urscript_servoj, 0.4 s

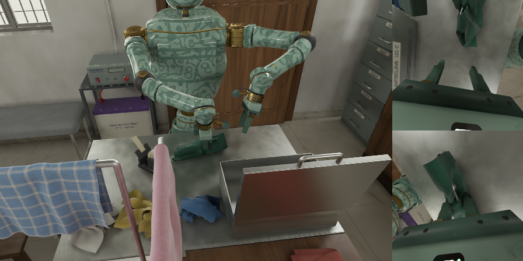R joints 83 -7 -86 52 121 -110 4, 494 64 48, -23 2 -97, 97 2 -23, 24. L joints 107 61 -111 117 103 -63 -17, 476 222 115, 21 -30 -93, -98 -2 -21, 60. Torso joints 291. Base. Camera 1381 25 769, -81 0 -59, 3 100 -3
servoj([1.4460, -0.1288, -1.5005, 0.9037, 2.1123, -1.9197, 0.0618]) # right
rq_move(199) # right
servoj([1.8611, 1.0623, -1.9353, 2.0494, 1.8028, -1.1021, -0.2979]) # left
rq_move(117) # left
set_torso([0.291])
set_base([0.000, 0.000, 0.0000])

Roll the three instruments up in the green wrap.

servoj([1.4363, -0.0810, -1.5292, 1.0282, 1.8949, -1.7734, 0.0734]) # right
rq_move(221) # right
servoj([1.8614, 1.0615, -1.9355, 2.0496, 1.8020, -1.1024, -0.2965]) # left
